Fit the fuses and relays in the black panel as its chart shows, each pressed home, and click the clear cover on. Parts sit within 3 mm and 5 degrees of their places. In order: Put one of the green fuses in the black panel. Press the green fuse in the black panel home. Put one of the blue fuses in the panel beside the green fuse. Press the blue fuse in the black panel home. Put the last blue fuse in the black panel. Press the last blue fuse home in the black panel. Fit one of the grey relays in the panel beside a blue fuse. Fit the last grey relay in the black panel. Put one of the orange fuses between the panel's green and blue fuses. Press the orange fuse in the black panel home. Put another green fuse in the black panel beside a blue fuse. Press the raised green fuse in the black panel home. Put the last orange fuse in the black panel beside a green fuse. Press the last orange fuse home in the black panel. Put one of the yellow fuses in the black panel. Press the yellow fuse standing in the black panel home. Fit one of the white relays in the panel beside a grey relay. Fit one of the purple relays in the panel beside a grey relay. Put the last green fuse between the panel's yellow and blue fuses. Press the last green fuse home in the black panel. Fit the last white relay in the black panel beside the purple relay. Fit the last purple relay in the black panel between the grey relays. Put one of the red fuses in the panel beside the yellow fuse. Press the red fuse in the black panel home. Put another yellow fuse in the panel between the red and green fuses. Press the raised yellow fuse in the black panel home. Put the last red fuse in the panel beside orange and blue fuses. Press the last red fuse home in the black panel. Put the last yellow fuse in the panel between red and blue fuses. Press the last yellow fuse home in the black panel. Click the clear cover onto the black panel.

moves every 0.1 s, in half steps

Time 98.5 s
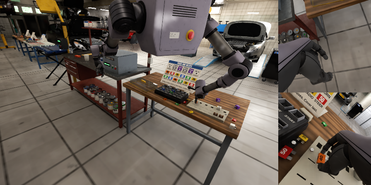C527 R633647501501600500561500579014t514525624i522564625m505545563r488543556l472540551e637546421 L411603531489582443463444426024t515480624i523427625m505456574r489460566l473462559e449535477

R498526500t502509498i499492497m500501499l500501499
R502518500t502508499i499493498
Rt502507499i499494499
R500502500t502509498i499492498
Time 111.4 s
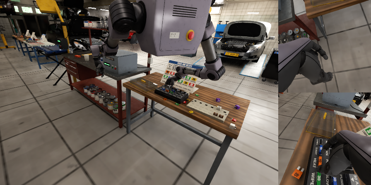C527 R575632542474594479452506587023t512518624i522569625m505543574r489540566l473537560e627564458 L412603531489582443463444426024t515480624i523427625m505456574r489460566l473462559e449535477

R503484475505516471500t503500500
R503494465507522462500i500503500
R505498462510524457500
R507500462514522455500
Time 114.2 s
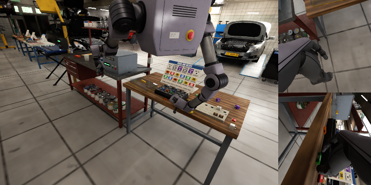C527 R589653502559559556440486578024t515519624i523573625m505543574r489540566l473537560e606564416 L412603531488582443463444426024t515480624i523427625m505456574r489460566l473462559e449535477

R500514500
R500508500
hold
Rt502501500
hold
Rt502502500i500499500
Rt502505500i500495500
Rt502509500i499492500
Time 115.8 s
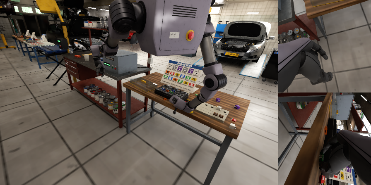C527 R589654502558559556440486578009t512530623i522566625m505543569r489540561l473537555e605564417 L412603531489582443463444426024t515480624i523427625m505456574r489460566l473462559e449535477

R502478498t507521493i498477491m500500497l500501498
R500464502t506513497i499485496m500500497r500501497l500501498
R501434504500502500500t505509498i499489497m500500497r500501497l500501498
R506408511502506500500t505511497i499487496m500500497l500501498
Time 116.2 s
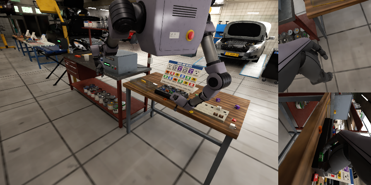C527 R589645502559559555440486579011t514528624i522566625m505543565r488541557l473538553e608560411 L412603531489582443463444426024t515480624i523427625m505456574r489460566l473462559e449535477

R523412545506524501500t504516495i499485495m500501498r500501499
R542428584507544503500t503519494i499482494r500502499l500501499
R546444603503554506500t502521493i498480493m500501499l500501499
R542456600495556507500t503524492i498477491
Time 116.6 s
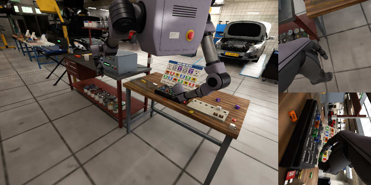C527 R597629517570560539464483592011t514529624i522566625m505544563r488543556l472540551e605563414 L412603531489582444463444426024t515480624i523427625m505456574r489460566l473462559e449535477

R529460596484554511500t505526491i498475490
R513462591475548517500
R490466585464542525500
R466466580456536535500
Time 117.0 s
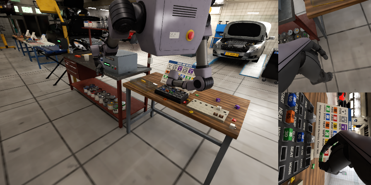C527 R601622535568573501500498600011t513529624i522566625m505545563r488543556l472540550e595574435 L412603531488582443463444426024t515480624i523427625m505456574r489460566l473462559e449535477

R434468568451522544500
R409470554449508551500
R391474537451496554500
R383478525459488553500
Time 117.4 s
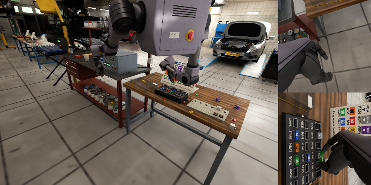C527 R581616545537587467501535593011t513529624i522566625m505545562r488543556l472540550e587577463 L412603531488582443463444426024t515480624i523427625m505456574r489460566l473462559e449535477

R380484513467484551500
R377488507471480550500
R378490501477476549500
R377494497483474550500
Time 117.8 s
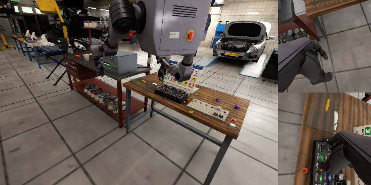C527 R554613546512587452471550582011t513529624i522566625m505545562r488543556l472540550e578576474 L412603531488582443463444426024t515480624i523427625m505456574r489460566l473462559e449535477

R377496495487472549500
R378498493489470549500t507526490
R378502493493470548500
R378508491495470548500
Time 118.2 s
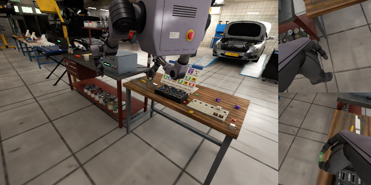C527 R527613545493583445437539567011t513530624i522566625m505545562r488543556l472540550e570574479 L412603531488582443463444426024t515480624i523427625m505456574r489460566l473462559e449535477

R392530490498474541500
R417550493500480533500
R452562495502488520500
R485558499
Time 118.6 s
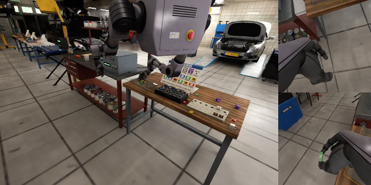C527 R508622543483580443420522555011t514530624i522566625m505545562r488543556l472540550e563572483 L411603531488582443463444426024t515480624i523427625m505456574r489460566l473462559e449535477

R500540498
hold
Rt506522492i498477491
Rt506514496i499485495
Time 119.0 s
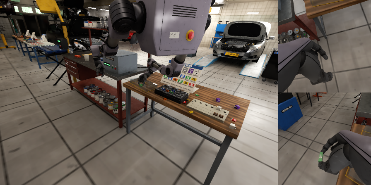C527 R508627543482580443420522555011t514529624i522566625m505545562r488543556l472540550e563572483 L412603531489582443463444426024t515480624i523427625m505456574r489460566l473462559e449535477

Rt506510497i499489497 B500500499
B502496490
Rt502512497 B506489474
R505498505500500500500 B510481456
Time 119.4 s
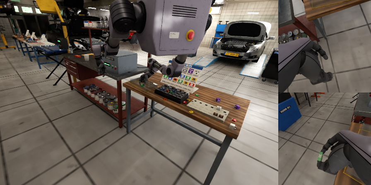C527 R513627545480580444422522558012t517528624i522567625m505545562r488543556l472540550e566572483 L416603536487582444461443428024t515480624i523427625m505456574r489460566l473462559e452535481

B513475444
B514473438
B513474440
R497502496 B512477446
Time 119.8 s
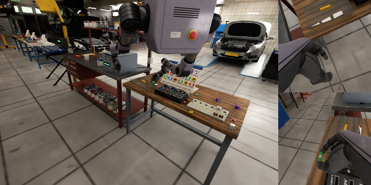C527 R545627557470580448434522572012t516528624i522566625m505545562r488543556l472540550e585572486 L448603566477582447448443436024t515480624i523427625m505456574r489460566l473462559e473535505

B509483460
B505490476
hold
Rt501512497
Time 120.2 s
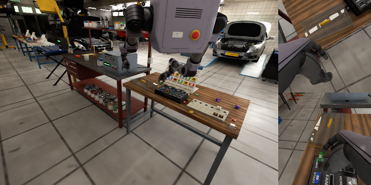C527 R559627560466580451440522577012t516528624i522566625m505545562r488543556l472540550e594572486 L464603577472582449443443440024t515480624i523427625m505456574r489460566l473462559e483535514

hold
hold
hold
hold
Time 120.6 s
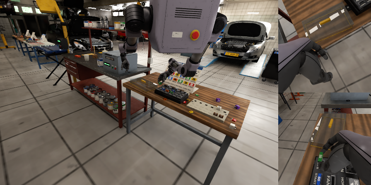C527 R558627560466580451439522577012t515528624i522566625m505545562r488543556l472540550e593572486 L462603576473582449443444440024t515480624i523427625m505456574r489460566l473462559e483535514

R502532498504502501500
R503560495506506501500
R501550494t502513497i499488497
R499526496t502515495i499485495
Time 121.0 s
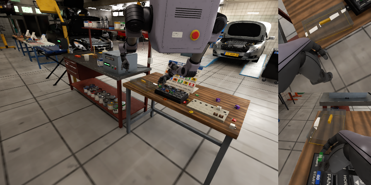C527 R559636559465581453441520578012t515528624i522567625m505545562r488543556l472540550e594572486 L462603576473582449443444440024t515480624i523427625m505456574r489460566l473462559e483535514

R498510500t502518494i498483494
R498506498t502511497i499489497
R500504500
hold
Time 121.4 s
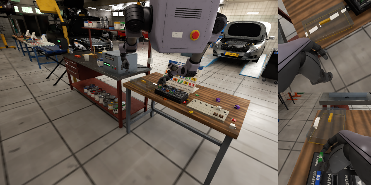C527 R558637559465581454441519579012t514529624i522567625m505545562r488543556l472540550e594572486 L462603576473582449443444440024t515480624i523427625m505456574r489460566l473462559e483535514

R502502502
R500502500
hold
hold
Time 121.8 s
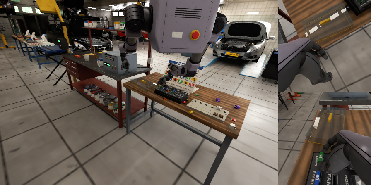C527 R558638559465581454441519579012t514529624i522567625m505545562r488543556l472540550e594572486 L462603576473582449443444440024t515480624i523427625m505456574r489460566l473462559e483535514

hold
R500502502
R498502502500500502500
R498502500503500504500
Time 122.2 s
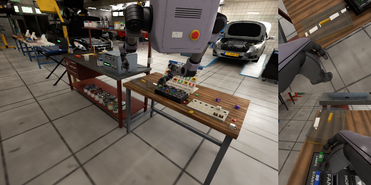C527 R558638559464581454441519579012t514528624i522567625m505545562r488543556l472540550e594572486 L462603577473582449443444440024t515480624i523427625m505456574r489460566l473462559e483535514

R495502497505500505500
R500502498507500507500
R506504499510500508500t503513496i499487496
R507506497510500510500t503516495i499484495
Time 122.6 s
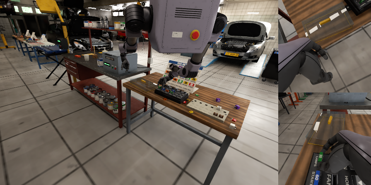C527 R559638559460582459440511579012t515528624i522566625m505545562r488543556l472540550e596573484 L462603577473582449443444440024t515480624i523427625m505456574r489460566l473462559e483535514

R505508493510500510500t502519494i498481493
R503506493505500507500t502521493i498479492
Rt503524492i498477491
Rt504525491i498476491
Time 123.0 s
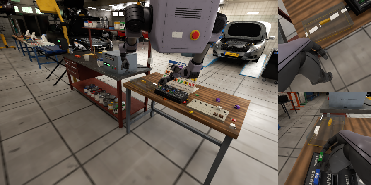C527 R559639559456581462440505580011t514529623i522566625m505545562r488543556l472540550e598573483 L462603577473582449443444440024t515480624i523427625m505456574r489460566l473462559e483535514

hold
hold
R497506494
R497508493500500500500t504526491i498475490
R497512493
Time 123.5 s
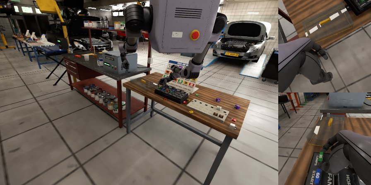C527 R559639558456581462440505580011t514529623i522566625m505545562r488543556l472540550e598574482 L462603577473582449443444440024t515480624i523427625m505456574r489460566l473462559e483535514

R499510496
R499510496
hold
hold
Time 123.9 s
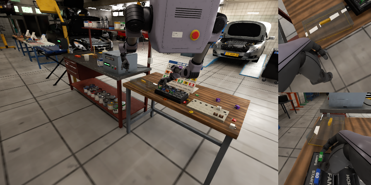C527 R559640558456581462440505580011t514529623i522566625m505545562r488543556l472540550e598573482 L463603577473582449443444440024t515480624i523427625m505456574r489460566l473462559e483535514

R499506494t503520493i498481493
R499504494t501507498i499493498
R499502496t500499500i500501500
R499496496
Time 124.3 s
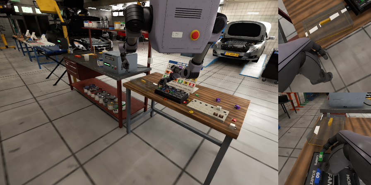C527 R559639558456581462440505580013t514528623i522568625m505545562r488543556l472540550e598574482 L462603577473582449443444440024t515480624i523427625m505456574r489460566l473462559e483535514

R500482498t500499500
R500468498t500499500i500500499
R500476500t500497500i500502500
R500490500t500495500m500499503r500499503l500499503
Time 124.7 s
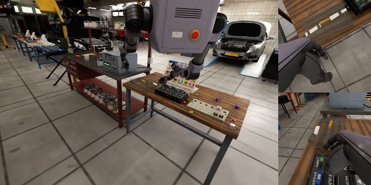C527 R559635558456581462440505580016t514526624i522569625m505545563r488543556l472540550e598574480 L462603576473582449443444440024t515480624i523427625m505456574r489460566l473462559e483535514

Rt501496501m500499506r500498506l500499504
Rr500497507l500499505
Rt501501500i500499500m500500509r500498507l500498507
R498500500503502495500t501505500i500496500r500499505
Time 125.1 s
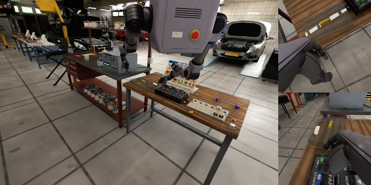C527 R559635558457582462440505580018t515523624i522570625m505543572r489540564l473538558e598574480 L462603577473582449443444440024t515480624i523427625m505456574r489460566l473462559e483535514

R498500500507504493500t500508500i499492500
R498500498506506491500t500510500i499490500
R498498498508506486500t500503500i500496500
R496498499508506486500t501507498i500493498m500500499r500500499l500500499
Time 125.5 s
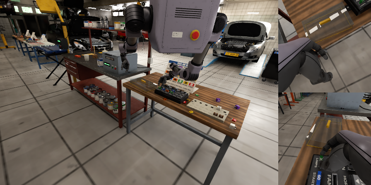C527 R558634558462587469444506583005t515532624i522561625m505544574r489540566l473537560e595575476 L463603576473582449443444440024t515480624i523427625m505456574r489460566l473462559e483535514

R496500499510506486500t500499500i500499500m500499500r500501500l500501500
R498500498510506486500t500502501i500497501m500499500r500501500
R496498499508508486500m500500501r500500501
R496498499508506488500t500504500m500501500
